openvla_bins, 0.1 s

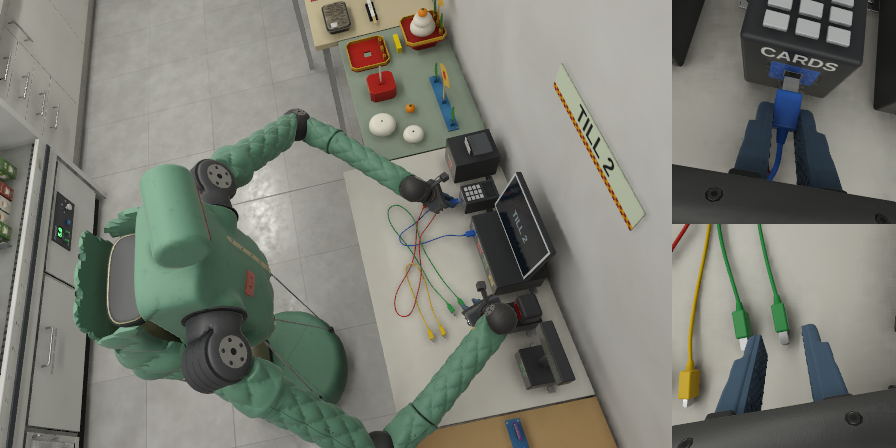R 429 259 1555, -13 -2 99, 87 -49 11, 29. L 416 -79 1757, 76 18 62, 18 86 -47, 18. Base. Camera 2468, -15 -45 -88

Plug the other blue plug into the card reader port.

128 128 128 128 128 128 66 129 127 128 128 128 128 0 128 128 128
